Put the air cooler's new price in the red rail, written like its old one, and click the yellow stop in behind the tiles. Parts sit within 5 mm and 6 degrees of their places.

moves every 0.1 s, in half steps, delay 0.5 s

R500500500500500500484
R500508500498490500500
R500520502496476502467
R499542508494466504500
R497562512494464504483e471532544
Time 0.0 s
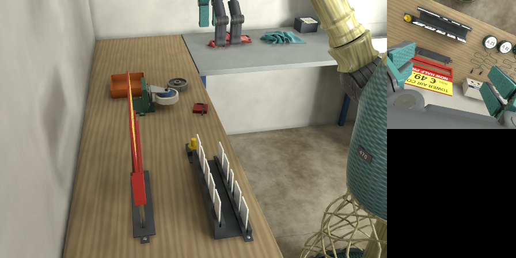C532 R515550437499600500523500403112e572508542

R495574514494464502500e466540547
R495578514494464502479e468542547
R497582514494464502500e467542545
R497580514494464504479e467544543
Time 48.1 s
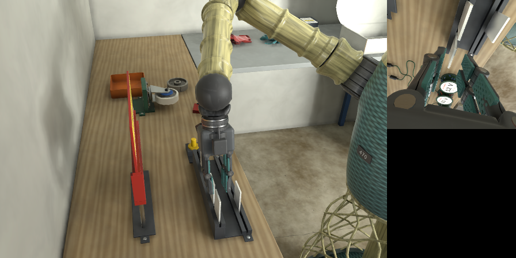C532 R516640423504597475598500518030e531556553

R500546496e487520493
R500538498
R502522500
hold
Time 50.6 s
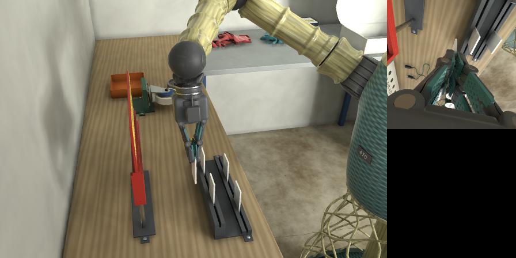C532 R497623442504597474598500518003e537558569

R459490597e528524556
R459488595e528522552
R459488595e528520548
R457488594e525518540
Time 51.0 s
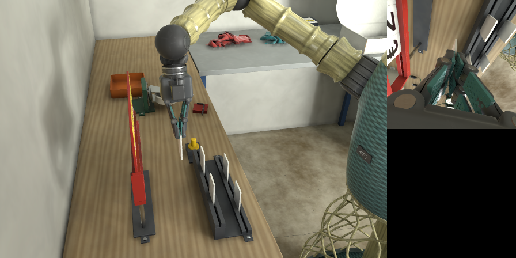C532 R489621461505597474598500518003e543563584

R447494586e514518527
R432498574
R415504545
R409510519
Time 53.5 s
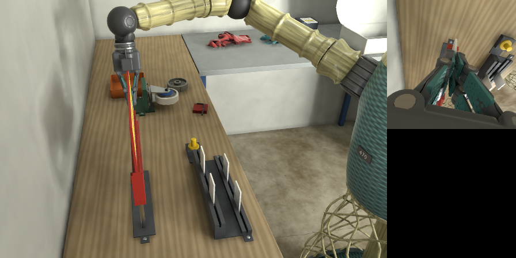C532 R453624500505597475598500518003e543572590

R502500480
hold
hold
hold
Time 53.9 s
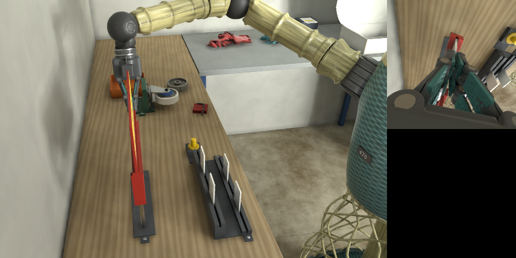C532 R455624490505597475598500518003e540571586

R502500500500500500524
hold
hold
hold
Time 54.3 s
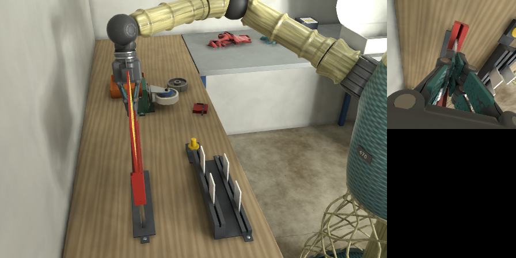C532 R455624487505597475598500518003e539571584

R500486502
R498464506
R513448513
R542446521
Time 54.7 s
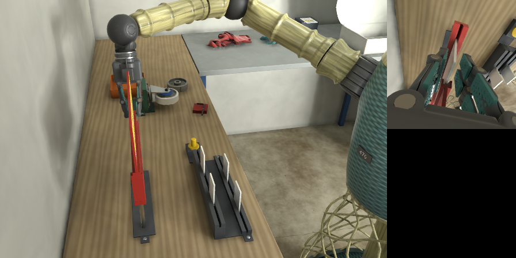C532 R455624487505597474598500518030e539571585

R570466527e540494551
R591500529e545512567
R593534533e548524572
R585556535e548532570
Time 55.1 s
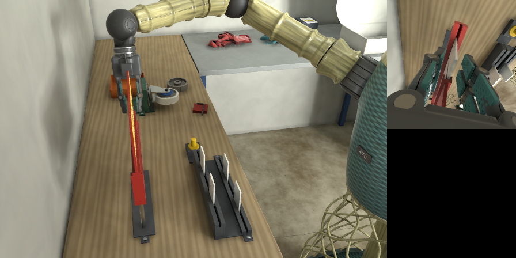C532 R456618489505597474598500518030e541568585

R575570540e543542565
R567578541e541548561
R561584539e541548557
R559588540e538550551
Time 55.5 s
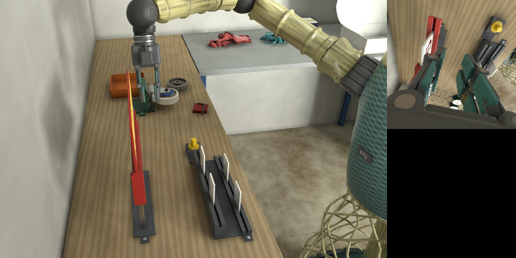C532 R475618496504597474598501518030e551569599

R555590536e536550545
R547590530e531546538
R536580523e524538528
R523560514e513528515
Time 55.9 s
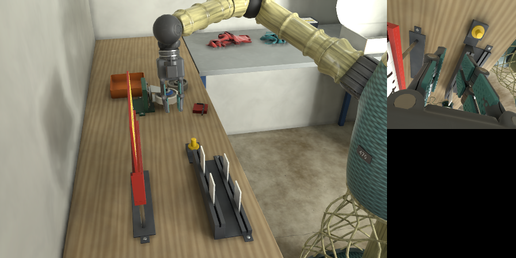C532 R488633504504597474598501518030e560579613

R513536507
R506514502
hold
hold
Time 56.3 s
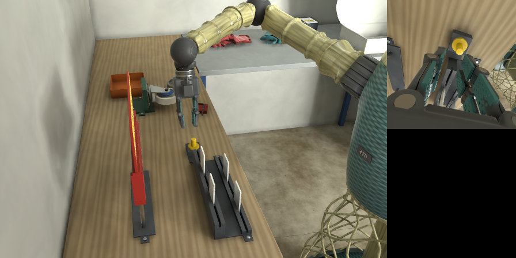C532 R499654511504597474598500518030e568589622

hold
hold
hold
hold
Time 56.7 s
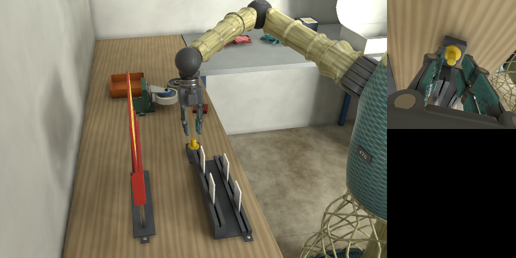C532 R500657512504597474598500518030e569591623

hold
hold
hold
hold
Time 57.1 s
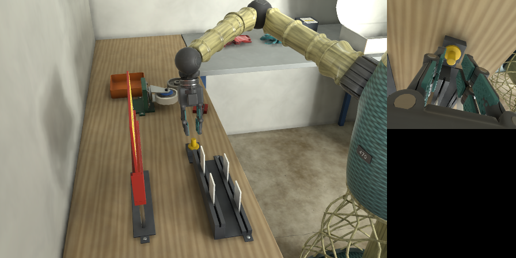C532 R500657512505597474598500518030e569591623

hold
R500522500
R500544502
R500552502
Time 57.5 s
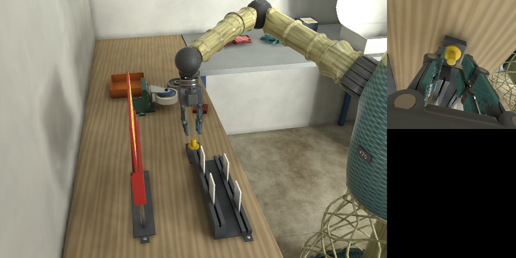C532 R500657512505597474598500518030e569591623

R500544500
R502524498
hold
hold
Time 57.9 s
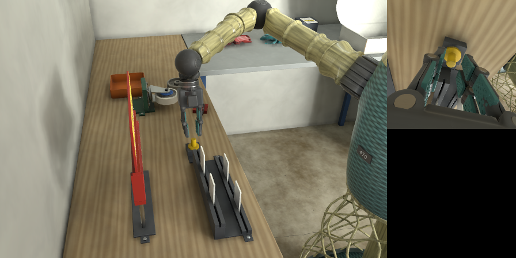C532 R500662512505597475598500518030e568592623

R500500500500500500470
R500500500
hold
hold
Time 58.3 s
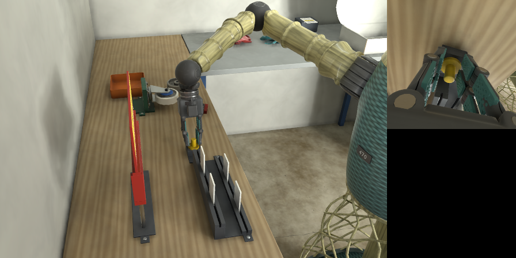C532 R500668512505597474598500518030e568593622

hold
hold
hold
hold
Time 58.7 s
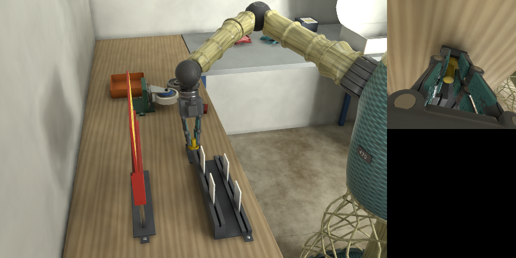C532 R500668512505597474598500518017e568594623

hold
R502474498
R500448498
R492420497e502482498
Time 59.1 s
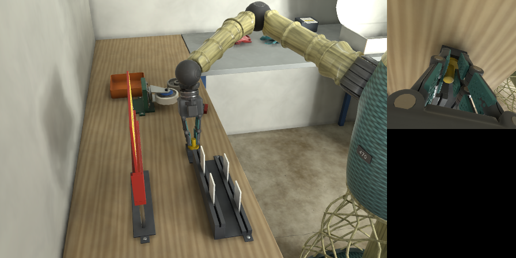C532 R500668512505597474598500518017e568594622

R479402494e493474489
R457402489e480462475
R435412485e467456462
R420424482e458454453
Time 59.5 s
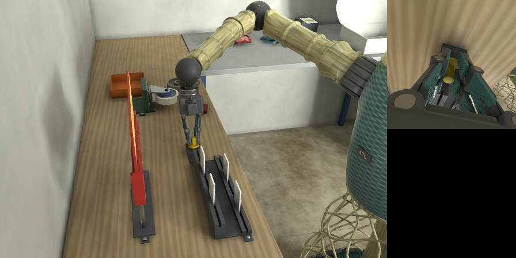C532 R500663512505597474598500518017e568592623

R414432479e452458446
R408442477e449464442
R402456476e445470436
R398474474e443478432
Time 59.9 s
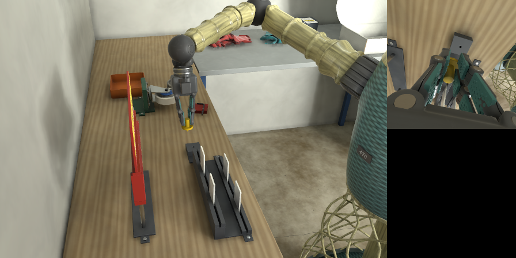C532 R491642511505597474598500518017e564585618

R400490474e445486432
R422502478e458494445
R447506486e471502464
R475504494e487502483
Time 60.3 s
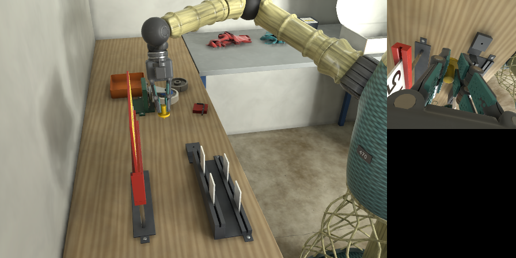C532 R471629506506596474598499518017e553576605

R494502498
hold
hold
hold
